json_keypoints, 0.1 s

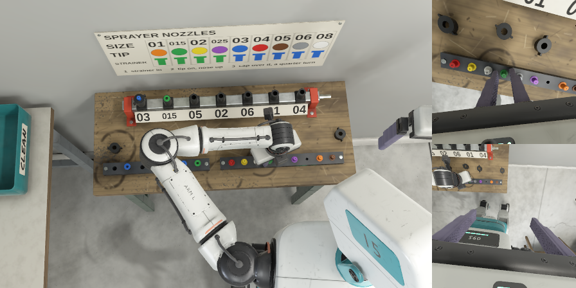R 300 -100 494, 0 0 -100, 0 -100 0, 128. L 357 149 35, -1 0 -100, 46 -89 0, 26. Base. Camera 46 279 1399, 25 2 -97, 6 -100 -1
{"right": {"points": [300.0, -100.0, 614.1, 300.0, -25.9, 494.2, 300.0, -173.9, 494.1]}, "left": {"points": [357.4, 149.6, 155.4, 367.2, 128.9, 35.4, 346.1, 170.1, 35.5]}, "base": [0.0, 0.0, 0.000]}

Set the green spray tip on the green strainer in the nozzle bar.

{"left": {"points": [357.4, 149.7, 155.3, 362.9, 137.3, 35.2, 350.4, 161.6, 35.3]}}
